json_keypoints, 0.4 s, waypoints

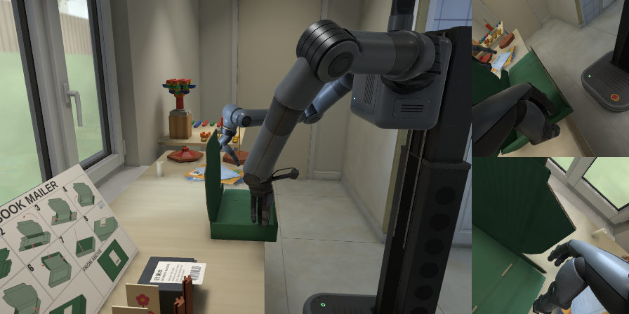R 569 -235 817, -38 1 -93, 93 -2 -38, 77, tips 17 -1 124, 28 93 125, 6 93 125, -17 93 121. L 423 144 775, 0 27 -96, -2 96 27, 20, tips 17 -29 124, 25 -65 125, 6 -65 124, -14 -65 121. Base. Camera 467 1025 1242, 5 -96 -29, -100 -6 1
{"right": {"points": [614.0, -237.2, 928.1, 523.8, -234.4, 835.3, 613.6, -236.3, 798.7], "thumb": [17.2, -0.7, 124.0], "index": [27.8, 92.5, 124.6], "middle": [5.6, 93.0, 124.8], "ring": [-16.7, 93.1, 120.9]}, "left": {"points": [422.3, 111.3, 891.0, 422.4, 162.7, 780.7, 423.1, 124.4, 770.0], "thumb": [16.7, -28.9, 123.7], "index": [25.2, -65.2, 125.0], "middle": [5.6, -65.1, 124.3], "ring": [-14.2, -65.2, 120.9]}, "base": [0.0, 0.0, 0.000]}

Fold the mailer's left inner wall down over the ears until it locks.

{"right": {"points": [614.8, -236.8, 928.0, 526.7, -234.1, 834.3, 612.1, -236.0, 799.5], "thumb": [17.1, 3.3, 124.2], "index": [27.7, 89.6, 124.8], "middle": [5.6, 91.0, 124.8], "ring": [-17.1, 92.6, 120.9]}, "left": {"points": [474.7, 107.7, 905.2, 475.8, 156.5, 793.0, 475.4, 110.0, 782.9], "thumb": [16.9, -29.3, 123.0], "index": [25.0, -64.8, 124.9], "middle": [5.6, -80.3, 130.1], "ring": [-13.8, -64.8, 120.2]}, "base": [-0.1, 0.0, 0.000]}
